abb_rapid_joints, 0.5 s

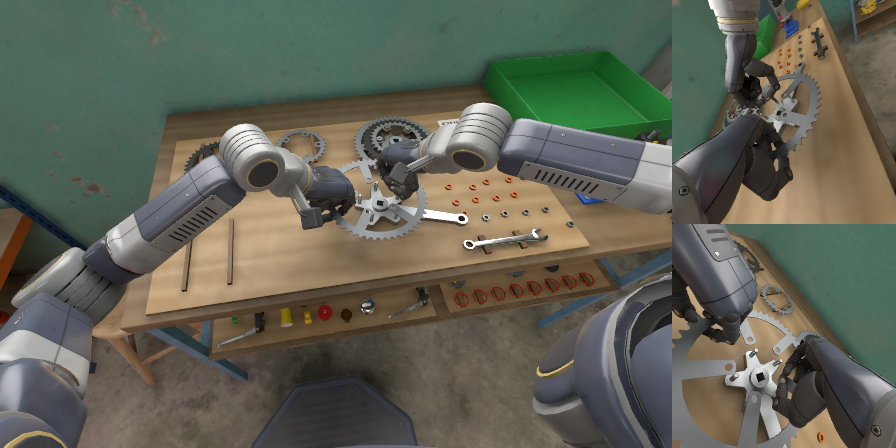R joints 61 89 -99 109 65 -49 36, 491 -187 60, 0 0 -100, 92 38 0, 4, tips 18 33 107, 19 60 108, 7 44 69, -10 41 61, -21 40 56. L joints 20 58 -71 97 58 -73 0, 445 -57 49, 0 0 -100, -41 91 0, 0, tips 17 -39 106, 20 -51 107, 7 -44 68, -10 -41 61, -21 -40 55. Torso joints 511. Base. Camera 104 -12 540, 55 -8 -83, -15 -99 0
T_ROB_R: MoveAbsJ [60.6,89.2,-99.3,109.4,65.2,-49.4,35.9], vmax, fine, tool0;
T_ROB_R: g_MoveTo 4.2;
T_ROB_R: Set_thumb [17.7,32.6,106.5];
T_ROB_R: Set_index [18.6,59.7,108.2];
T_ROB_R: Set_middle [6.6,43.8,68.9];
T_ROB_R: Set_ring [-9.6,40.8,61.5];
T_ROB_R: Set_little [-21.5,40.1,55.7];
T_ROB_L: MoveAbsJ [20.2,57.7,-71.0,96.9,58.0,-72.7,-0.2], vmax, fine, tool0;
T_ROB_L: g_MoveTo 0.0;
T_ROB_L: Set_thumb [17.2,-39.3,105.7];
T_ROB_L: Set_index [19.7,-51.1,107.2];
T_ROB_L: Set_middle [6.6,-44.1,67.9];
T_ROB_L: Set_ring [-9.7,-41.0,60.7];
T_ROB_L: Set_little [-21.2,-40.3,54.9];
Set_torso [511.4];
Set_base [0.0,0.0,0.0];

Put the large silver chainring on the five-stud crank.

T_ROB_R: MoveAbsJ [62.4,88.9,-99.4,109.8,62.3,-51.1,40.5], vmax, fine, tool0;
T_ROB_R: g_MoveTo 0.0;
T_ROB_R: Set_thumb [18.1,34.6,105.0];
T_ROB_R: Set_index [19.2,56.0,106.4];
T_ROB_R: Set_middle [6.6,43.8,69.0];
T_ROB_R: Set_little [-20.9,39.8,54.9];
T_ROB_L: MoveAbsJ [16.7,59.2,-69.6,90.7,62.4,-71.0,-7.3], vmax, fine, tool0;
T_ROB_L: Set_thumb [17.7,-41.8,105.3];
T_ROB_L: Set_index [20.3,-49.5,106.5];
T_ROB_L: Set_middle [6.6,-44.1,68.0];
T_ROB_L: Set_ring [-9.8,-41.0,60.7];
T_ROB_L: Set_little [-20.8,-40.4,55.0];
Set_base [-0.1,-0.1,0.0];
